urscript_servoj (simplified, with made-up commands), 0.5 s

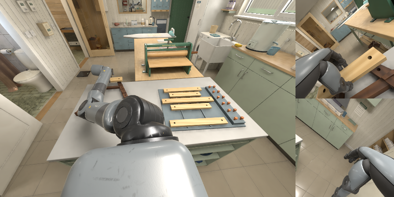R joints 80 53 -44 95 -116 94 -129, 586 -67 339, 0 0 -100, 100 0 0, 96, tips 17 -13 122, 29 106 123, 6 107 125, -18 107 121. L joints -51 34 75 68 50 -43 8, -191 873 85, -2 22 -98, 1 -98 -22, 40, tips 17 -19 124, 26 -75 125, 6 -75 125, -13 -42 57. Torso joints 709. Base. Head 83 45. Camera 60 82 587, 9 70 -70, 99 -12 0
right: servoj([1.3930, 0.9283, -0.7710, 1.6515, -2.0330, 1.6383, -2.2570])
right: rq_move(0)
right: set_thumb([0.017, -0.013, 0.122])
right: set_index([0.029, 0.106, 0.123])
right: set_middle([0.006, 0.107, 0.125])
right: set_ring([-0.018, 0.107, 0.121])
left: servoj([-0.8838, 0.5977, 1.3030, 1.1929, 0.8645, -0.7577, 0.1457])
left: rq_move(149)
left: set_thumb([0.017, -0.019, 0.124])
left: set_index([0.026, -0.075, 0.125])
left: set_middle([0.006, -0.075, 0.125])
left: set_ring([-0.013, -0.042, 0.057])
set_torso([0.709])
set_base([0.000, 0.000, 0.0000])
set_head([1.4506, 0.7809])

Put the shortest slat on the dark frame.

right: servoj([1.3917, 0.9301, -0.7702, 1.6524, -2.0323, 1.6375, -2.2575])
left: servoj([-0.8632, 0.5494, 1.2845, 1.2147, 0.8328, -0.7267, 0.1510])
left: rq_move(189)
left: set_thumb([0.020, -0.037, 0.120])
left: set_index([0.025, -0.065, 0.123])
left: set_middle([0.006, -0.067, 0.122])
left: set_ring([-0.013, -0.043, 0.056])
set_base([0.000, 0.000, 0.0001])
